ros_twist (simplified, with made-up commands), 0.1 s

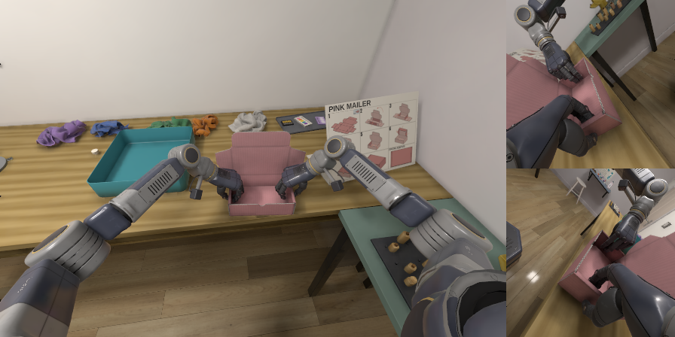R 550 -228 31, 12 0 -99, 11 99 2, 19, tips 17 34 122, 23 68 125, 7 68 125, -10 41 60, -21 38 58. L 572 -22 31, 11 -1 -99, 5 100 0, 5, tips 12 -35 123, 23 -54 124, 6 -56 125, -10 -43 56, -22 -42 51. Base. Head -10 43. Camera 112 -14 603, 71 -13 -69, -18 -98 0

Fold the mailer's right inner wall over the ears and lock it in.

right_twist: {linear: {x: 0.000, y: 0.002, z: -0.006}, angular: {x: 0.00, y: 0.00, z: 0.00}}
right_gripper: {position: 0.026}
right_thumb: {thumb_x: 0.004, thumb_y: -0.021, thumb_z: 0.006}
right_index: {index_x: 0.000, index_y: 0.000, index_z: 0.000}
right_middle: {middle_x: 0.000, middle_y: 0.000, middle_z: 0.000}
right_ring: {ring_x: 0.000, ring_y: -0.004, ring_z: 0.017}
right_little: {little_x: -0.005, little_y: -0.001, little_z: 0.014}
left_twist: {linear: {x: -0.002, y: 0.000, z: -0.012}, angular: {x: 0.00, y: 0.00, z: 0.00}}
left_gripper: {position: 0.000}
left_thumb: {thumb_x: 0.000, thumb_y: 0.000, thumb_z: 0.000}
left_index: {index_x: 0.000, index_y: 0.000, index_z: 0.000}
left_middle: {middle_x: 0.000, middle_y: 0.000, middle_z: 0.000}
left_ring: {ring_x: 0.000, ring_y: 0.000, ring_z: 0.000}
left_little: {little_x: 0.000, little_y: 0.000, little_z: 0.000}
cmd_vel: {linear: {x: 0.000, y: 0.000}, angular: {z: 0.00}}
head: {pan: 0.00, tilt: 0.00}
